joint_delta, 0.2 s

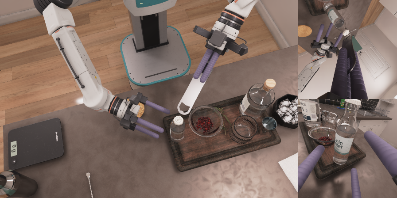R joints 134 30 21 79 75 -45 17, 837 -163 129, 60 77 -21, 51 -17 85, 98. L joints 136 14 58 54 -10 -65 -34, 790 -25 323, 49 -60 -64, 87 31 38, 8. Torso joints 570. Camera 1114 -216 967, -42 4 -91, 26 96 -8

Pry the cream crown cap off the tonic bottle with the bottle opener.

R501500500501500501499500 L503495495497498494505492
